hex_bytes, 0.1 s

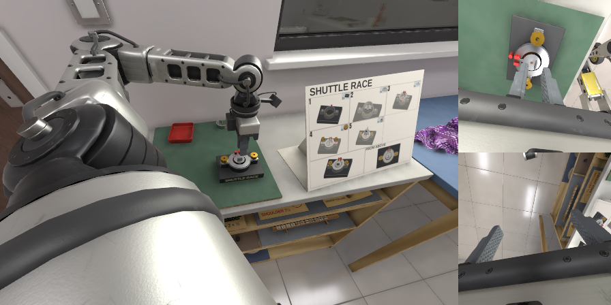R 299 81 -24, 0 100 0, -57 0 82, 110. L 38 343 367, 0 100 0, 16 0 -99, 22. Base. Head 55 45. Camera 453, 0 70 71, 100 0 0

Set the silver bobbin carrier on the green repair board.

8008008008008008000007F1806858800800800CCE800800800800800
